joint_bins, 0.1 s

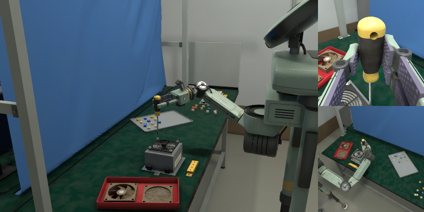R joints 95 68 -61 97 -47 68 -53, 696 -250 280, 66 73 -16, 74 -67 0, 31. Torso joints 605. Base. Camera 240 1002 712, 32 -89 -31, -94 -34 -2

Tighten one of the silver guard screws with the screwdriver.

128 128 128 128 128 128 128 0 128 128 128 128
